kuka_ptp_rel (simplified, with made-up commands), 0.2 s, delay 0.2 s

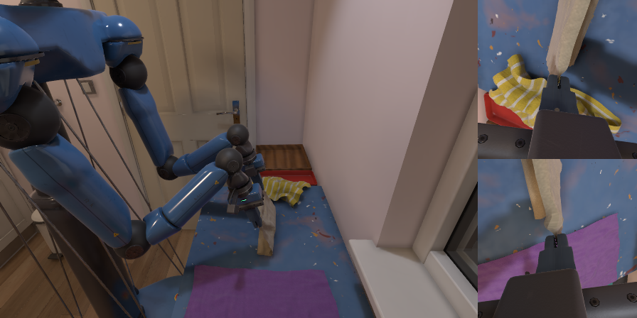R joints -29 11 114 -10 -108 -63, 492 -35 961, 33 -2 -94, 94 -5 33, 2. L joints -10 6 119 -3 -106 -82, 504 156 957, 33 0 -95, -95 0 -33, 2. Torso joints 708. Base. Camera 494 -612 1504, -7 87 -48, 100 6 -5

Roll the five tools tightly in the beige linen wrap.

R: PTP_REL {A1 -0.87, A2 -2.02, A3 0.81, A4 -0.45, A5 1.58, A6 0.95}
R: GRIP(3.9)
L: PTP_REL {A1 -0.30, A2 -2.11, A3 0.82, A4 -0.09, A5 1.29, A6 0.34}
L: GRIP(3.5)
